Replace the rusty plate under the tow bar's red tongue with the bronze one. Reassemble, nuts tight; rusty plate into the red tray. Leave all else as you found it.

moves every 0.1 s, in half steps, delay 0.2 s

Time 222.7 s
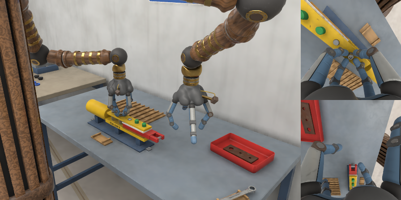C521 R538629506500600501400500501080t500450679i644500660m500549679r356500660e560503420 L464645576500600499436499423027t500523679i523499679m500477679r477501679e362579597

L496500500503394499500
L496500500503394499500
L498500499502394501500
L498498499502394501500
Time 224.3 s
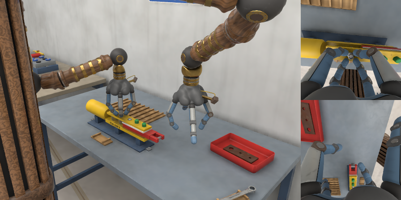C521 R538629506500600501400500501080t500450679i644500660m500549679r356500660e560503420 L464645576500600500600500508025t500522679i523500679m500478679r478500679e366598550

L497500501501512498500t500495500i495500500m500505500r506500500
L496500500500544500500t500495500i495500500m500505500r501500499
L494500501500580500500t500501500i495500500m500501499e502498511
L496500502500600500500t500495497i494500497m500507496r509500496
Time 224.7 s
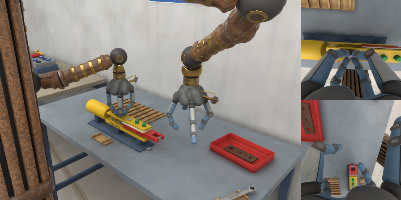C521 R538629506500600501400500501080t500450679i644500660m500549679r356500660e560503420 L464645576500600500600500498015t500517679i517500679m500482680r482500680e365597552

L496500500500606500500t500490494i489500493m501513492r516500493
L496500500498606499500t500485492i484500489m501519489r521500489
L497500501498606499500i483500489
L497500501500606500500r518502489
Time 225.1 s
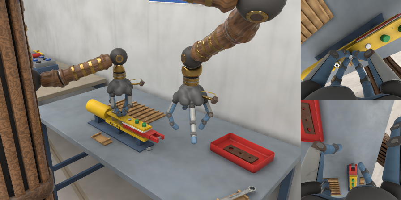C521 R538629506500600501400500501080t500450679i644500660m500549679r356500660e560503420 L464645576500600501577501437014t500517679i516500679m500483679r483500679e363596557

L496500502500606500500t500487493i484498490
L496498502498608499500r518503490
L496498502498608499500
L496500502498606499500
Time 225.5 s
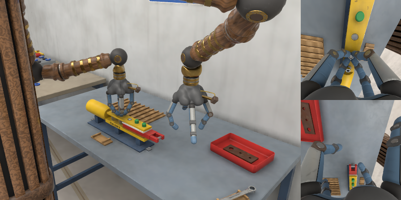C521 R538629506500600501400500501080t500450679i644500660m500549679r356500660e560503420 L464645576500600501496501400012t500516679i516501678m500484679r484499679e361588582

L496500502498606499500
L496498502500606500500
L496498502500606500500e529428592
L496500502497606501500i483497490m501517491r518504490
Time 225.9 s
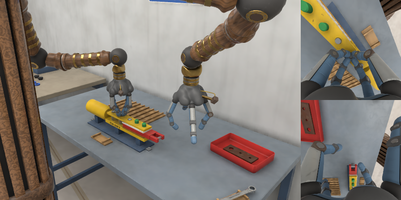C521 R538629506500600501400500501080t500450679i644500660m500549679r356500660e560503420 L464645576500600500423500436012t500516679i516501678m500484679r484499679e363575603

L496500502497606501500
L496498502498608499500
L496500502500608500500
L496500502500606500500
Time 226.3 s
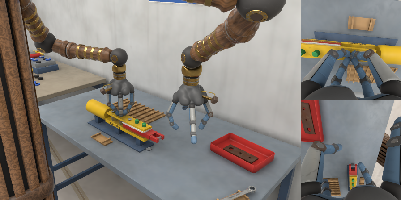C521 R538629506500600501400500501080t500450679i644500660m500549679r356500660e560503420 L464646576500600500400500502013t500516679i516501678m500484679r484499679e369563616

L496500502498606499500e550420551
L496500502497606501500
L496500502499606502500t500487492r517505490
L496500502500608500500
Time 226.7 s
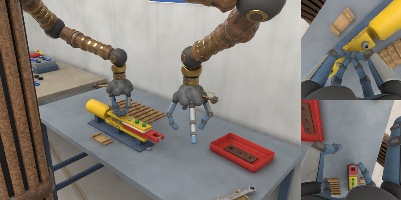C521 R538629506500600501400500501080t500450679i644500660m500549679r356500660e560503420 L464646576500600500442500582013t500516679i516501678m500484679r484499679e382542631

L496500502500608500500
L496500502500606500500
L496500502500606500500
L496500502500606500500e565426506
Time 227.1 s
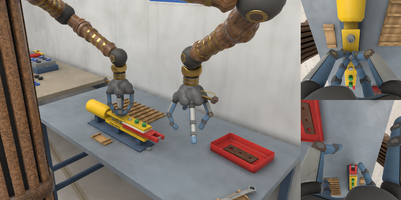C521 R538629506500600500400500501080t500450679i644500660m500549679r356500660e560503420 L464646576500600500521500598013t500516679i516500678m500484679r484500679e395526636

L496500502500606500500
L496500502500608500500
L497500501499608502500
L496500502500606500500
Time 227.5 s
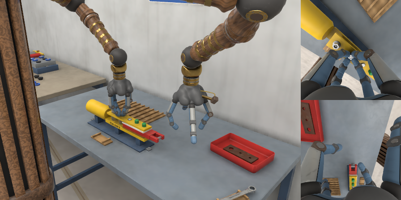C521 R538629506500600500400500501080t500450679i644500660m500549679r356500660e560503420 L464646576500600500586500551013t500516679i516500678m499484679r484500679e409511636

L496500502500606500500i483499490m503517489
L496500502500606500500
L496500502500604500500
L496500502500570500500
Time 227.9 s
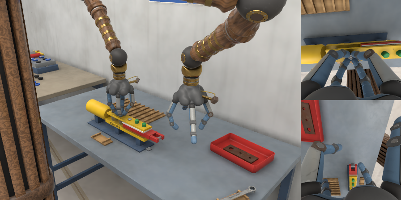C521 R538629506500600500400500501080t500450679i644500660m500549679r356500660e560503420 L464646576500600500598500481013t500516679i516500678m499484679r484500679e419501633

L496500502500526500500
L496500502500504500500
hold
Lt500489494i486500492m504515492r515504492
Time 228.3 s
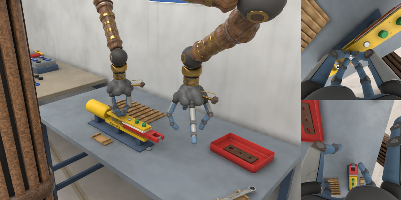C521 R539629506500600501400500501080t500450679i644500660m500549679r356500660e560503420 L464646576500600500576500435013t500516679i515500678m499484679r484500679e428493629

Lt500495498i494500497m502506497r507502497
L497500501500496500500t500501500i500499500m500499500r499500500
L497500501500494500500i501499500m500499500
L494500501500490500500t500502500i502499500m500498500r498500500
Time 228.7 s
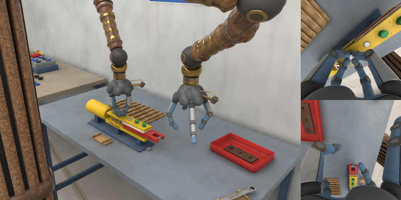C521 R538629506500600501400500501080t500450679i644500660m500549679r356500660e560503420 L464646576500600500576500435014t500517679i516500678m499483679r483500680e428493629

L494500501501458498500t500502499i502500499m500498499
L496500500501418498500t500504499i505500499m500496499r495501499e455544521
L496500500500398500500t500504500i505500500m501496500r494502499
L497500501500394500500
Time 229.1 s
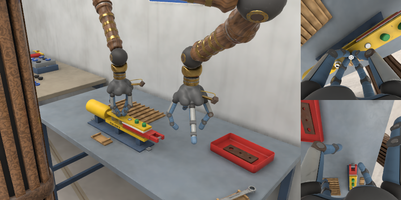C521 R539629506500600501400500501080t500450679i644500660m500549679r356500660e560503420 L464646576500600500590500456019t500519679i518500678m499481678r481498680e422497632

L496500500500394500500m501498501r498500500
L497500498501394498500t500501500
L498500499501392498500
L496500500500392500500r501500500
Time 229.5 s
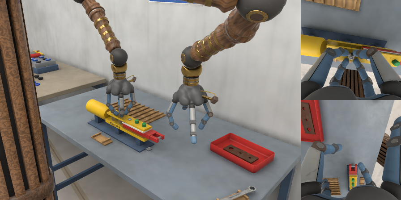C521 R538629506500600501400500501080t500450679i644500660m500549679r356500660e560503420 L464646576499600500597501525025t500522679i522500678m500478679r476500679e412508636

L496500500500394500500
L498500499501394498500e446566491
L498500499503394499500
L496500500500394500500
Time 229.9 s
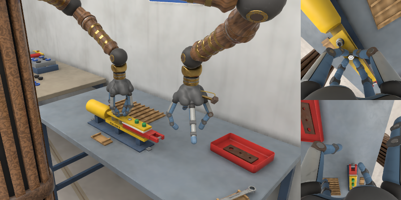C521 R538629506500600501400500501080t500450679i644500660m500549679r356500660e560503420 L464646576500600500537501593026t500523679i523500678m500477679r477500679e394527636

L497500501500394500500
L498500499500394500500
L498500499503394499500
L496500500503394499500e456570457
